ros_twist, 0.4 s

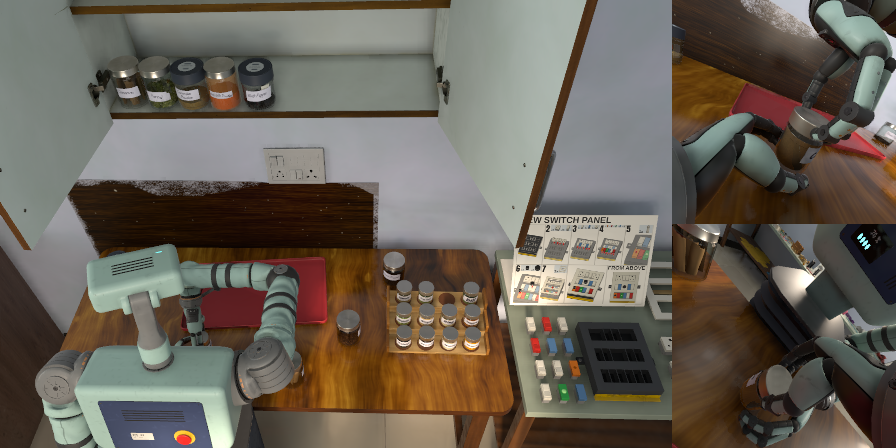R 345 28 807, -1 0 -100, -100 -8 1, 39, tips 12 11 104, 17 62 105, 3 63 105. L 347 33 748, 24 -91 -34, -97 -26 0, 51, tips 13 -8 104, 18 -72 105, 4 -72 105. Base. Camera -562 -459 2267, 68 5 -73, 3 -100 -4

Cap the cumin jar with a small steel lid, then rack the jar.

right_twist: {linear: {x: -0.002, y: 0.000, z: -0.056}, angular: {x: 0.00, y: 0.00, z: 0.16}}
right_gripper: {position: 0.024}
right_thumb: {thumb_x: 0.000, thumb_y: 0.000, thumb_z: 0.000}
right_index: {index_x: 0.000, index_y: 0.000, index_z: 0.000}
right_middle: {middle_x: 0.000, middle_y: 0.000, middle_z: 0.000}
left_twist: {linear: {x: 0.000, y: 0.000, z: 0.000}, angular: {x: 0.00, y: 0.00, z: 0.00}}
left_gripper: {position: 0.028}
left_thumb: {thumb_x: 0.000, thumb_y: -0.010, thumb_z: 0.000}
left_index: {index_x: 0.000, index_y: 0.014, index_z: 0.000}
left_middle: {middle_x: 0.000, middle_y: 0.015, middle_z: 0.000}
cmd_vel: {linear: {x: 0.000, y: 0.000}, angular: {z: 0.000}}
